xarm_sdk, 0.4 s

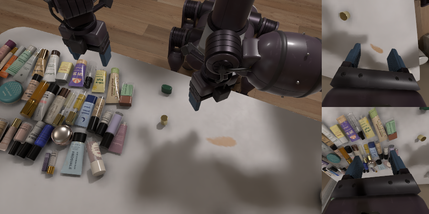R 667 -307 927, 0 0 -100, -8 100 0, 69. L 655 11 877, 0 1 -100, -70 71 1, 69. Camera 1011 0 1423, -46 -15 -88, -34 94 2
right.set_servo_cartesian([667.2, -306.5, 927.0, 180.0, -0.1, -175.6])
right.set_gripper_position(624)
left.set_servo_cartesian([655.0, 11.0, 876.6, 179.5, 0.3, -135.6])
left.set_gripper_position(624)

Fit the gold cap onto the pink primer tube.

right.set_servo_cartesian([724.8, -301.5, 892.6, 180.1, 0.5, -173.9])
right.set_gripper_position(534)
left.set_servo_cartesian([680.1, -71.0, 828.8, 179.8, 0.1, -109.3])
left.set_gripper_position(534)
